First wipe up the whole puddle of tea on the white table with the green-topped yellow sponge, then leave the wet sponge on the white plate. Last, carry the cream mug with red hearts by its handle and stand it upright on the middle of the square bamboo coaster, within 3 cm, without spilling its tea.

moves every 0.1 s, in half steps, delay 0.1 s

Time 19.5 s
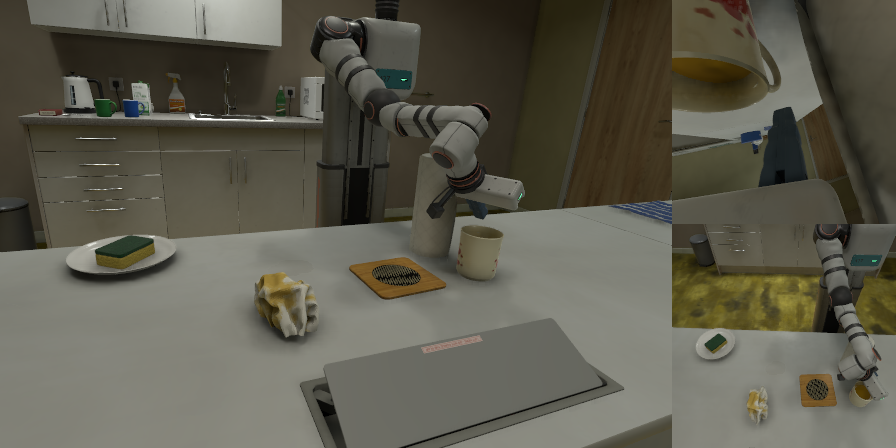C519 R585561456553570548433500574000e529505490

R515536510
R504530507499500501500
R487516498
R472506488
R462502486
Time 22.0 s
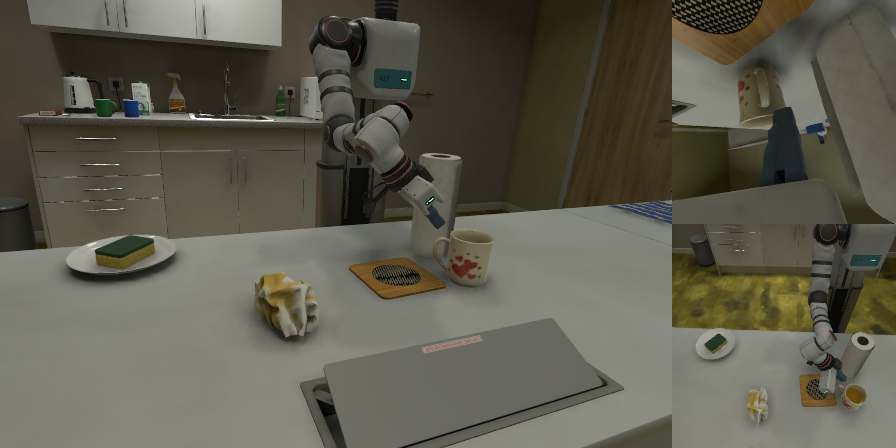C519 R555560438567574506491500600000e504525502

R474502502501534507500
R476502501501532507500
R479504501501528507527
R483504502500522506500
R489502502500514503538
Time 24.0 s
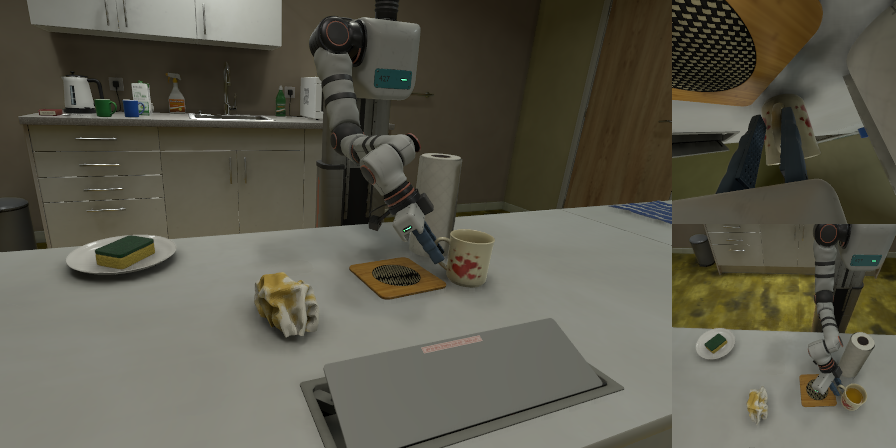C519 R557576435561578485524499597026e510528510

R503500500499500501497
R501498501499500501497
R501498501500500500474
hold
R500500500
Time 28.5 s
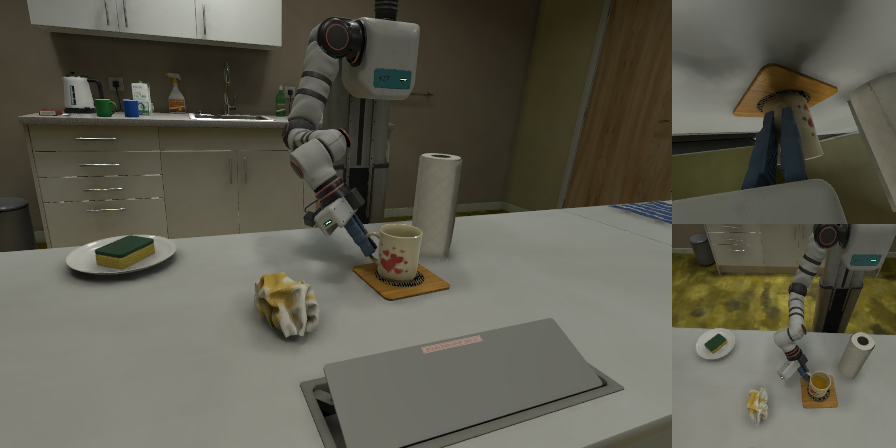C519 R522575434561578483526500597009e478527510

hold
hold
hold
hold
hold
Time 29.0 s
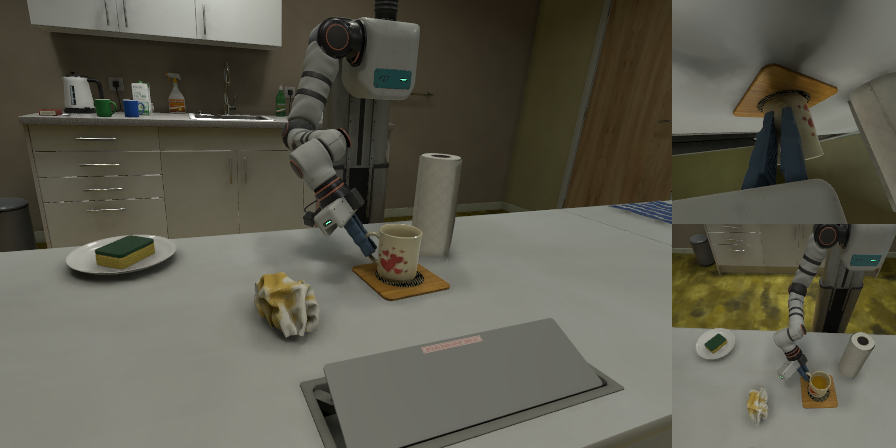C519 R522575433561578483526500597009e478527510

hold
hold
hold
hold
hold
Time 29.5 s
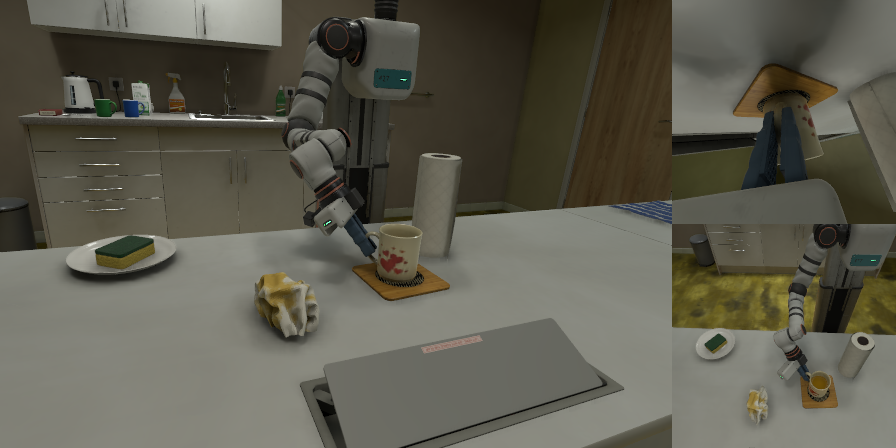C519 R522575433561578484526500597009e478527510

hold
R501500501500500500519
hold
hold
hold
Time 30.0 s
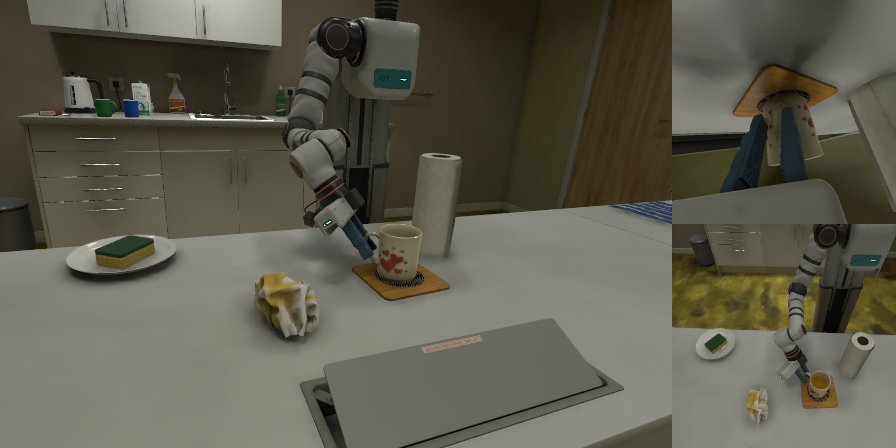C519 R522575433561578484526500597028e478527510

R501500504
R503504509
R501500510501500501500
R493488510
R481472509500500500527
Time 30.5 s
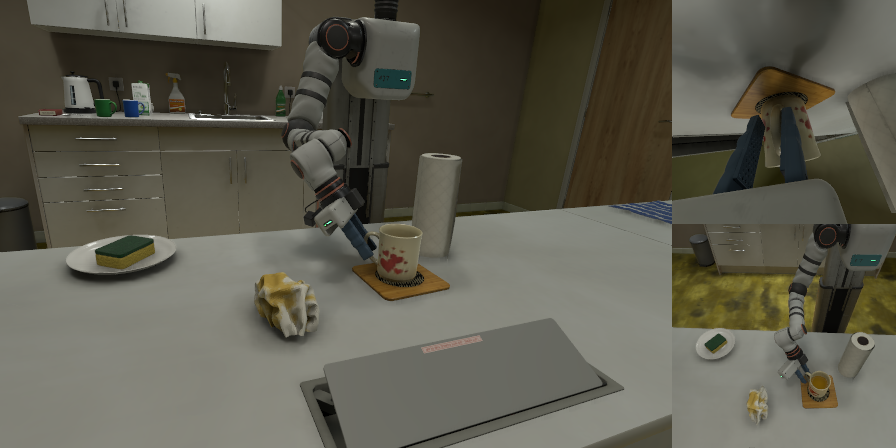C519 R522574435560578484526500597028e476527511

R469458510
R460448513
R457444513
R463448513500498500500
R474460510
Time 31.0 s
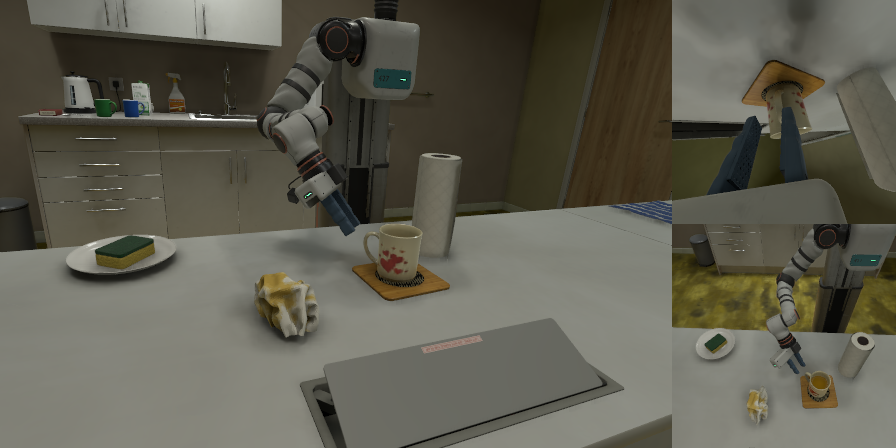C519 R511561438560578484526500597054e457517512

R484474507
hold
hold
hold
hold
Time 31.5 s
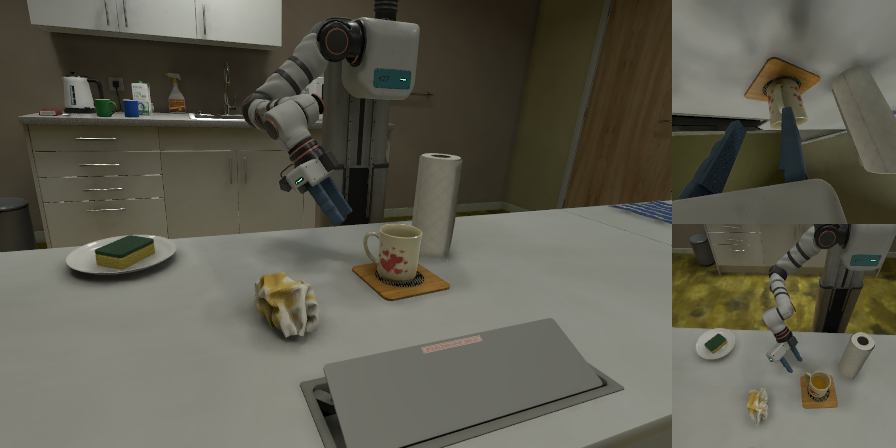C519 R509557438560578484526500597055e452513512

hold
hold
hold
hold
hold
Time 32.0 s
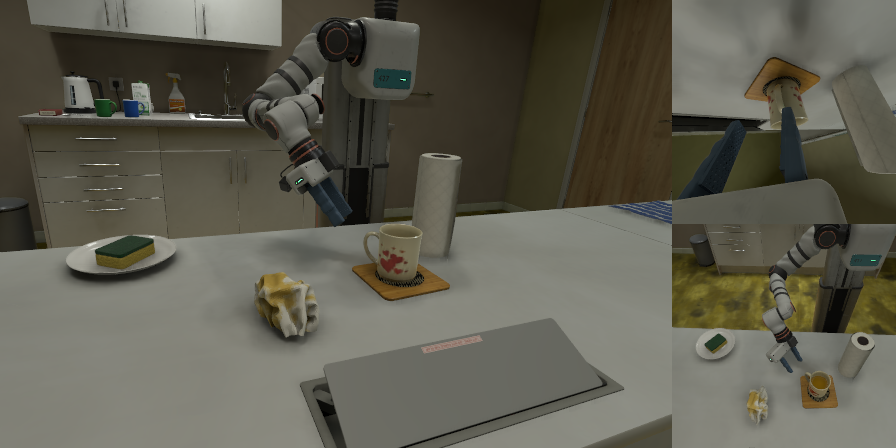C519 R509557438560578484526500597055e452513512

R501498501
hold
hold
hold
hold
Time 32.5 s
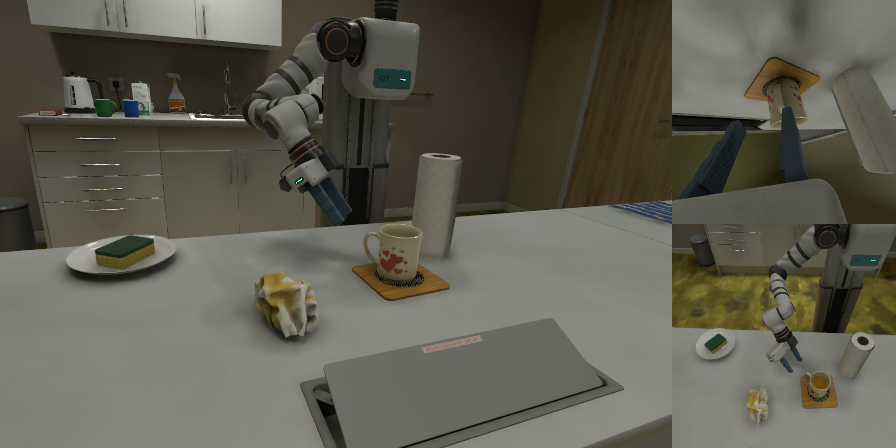C519 R509557439560578484526500597055e452512512

hold
hold
hold
hold
hold
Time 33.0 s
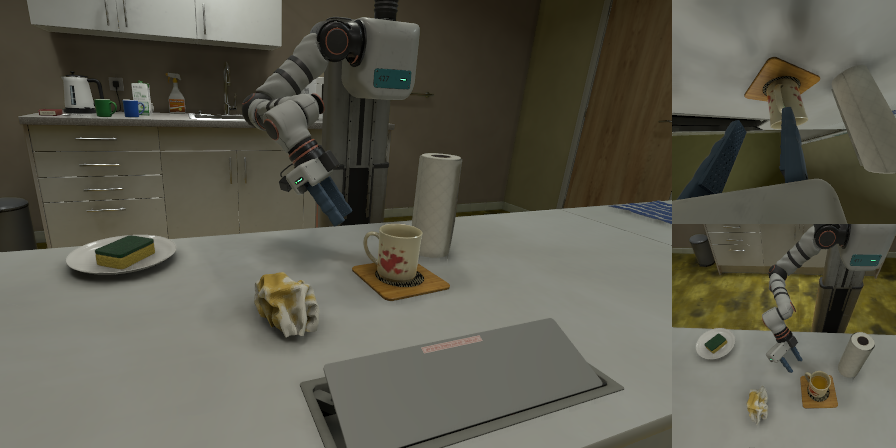C519 R509557439560578484526500597055e452512512

done
